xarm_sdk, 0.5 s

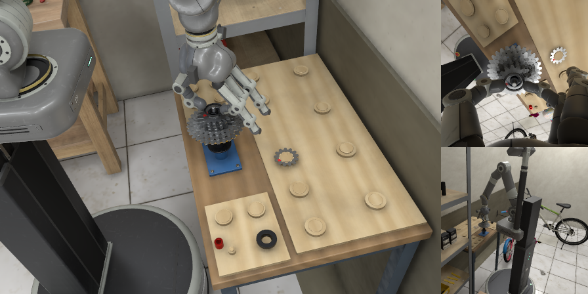R 427 17 959, 0 0 -100, 92 -39 0, 33, tips 0 -30 158, 30 108 170, 0 27 160, -30 108 170. Base. Camera 508 -669 1567, -8 68 -73, 99 0 -11
arm.set_servo_cartesian([427.5, 16.7, 959.2, -179.9, 0.3, 66.8])
arm.set_gripper_position(184)
arm.move_thumb(0.0, -29.7, 158.0)
arm.move_index(30.3, 107.9, 169.5)
arm.move_middle(0.0, 26.6, 160.1)
arm.move_ring(-30.3, 107.9, 169.5)
base.move(0.0, 0.0, 0.0)

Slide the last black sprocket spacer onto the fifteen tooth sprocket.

arm.set_servo_cartesian([427.5, 16.9, 954.2, -179.9, 0.3, 66.7])
arm.set_gripper_position(101)
arm.move_thumb(0.0, -26.9, 156.7)
arm.move_middle(0.0, 22.0, 158.4)
arm.move_ring(-30.3, 107.9, 169.4)
base.move(0.1, -0.1, 0.0)
